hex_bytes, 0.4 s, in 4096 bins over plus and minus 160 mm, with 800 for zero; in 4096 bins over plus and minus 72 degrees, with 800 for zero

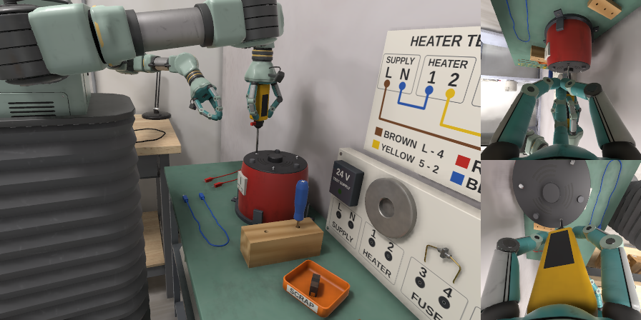R 64 178 879, 1 100 1, -100 1 1, 41, tips 0 -30 146, 33 9 146, -14 17 144. L -67 213 979, 52 64 -57, 42 39 82, 0, tips 0 7 146, 6 -5 147, -7 -4 147. Base. Camera 481, 2 35 94, 100 -5 0

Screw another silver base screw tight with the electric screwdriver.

8067FD800800800800D1480D80A7FE7DC83D7FE7D17C08017FE7FD803800800800FFF800800800800800800800800800800800800
